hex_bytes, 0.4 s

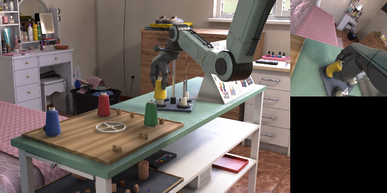R 67 352 1601, 0 100 0, -43 0 90, 35, tips 19 28 149, 31 82 150, 8 82 150, -13 51 67. Base. Camera 464, 0 25 97, 100 -1 0

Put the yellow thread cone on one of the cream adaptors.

8008088937EC7F47FFD2A800800800800800800800800800800800800800800800
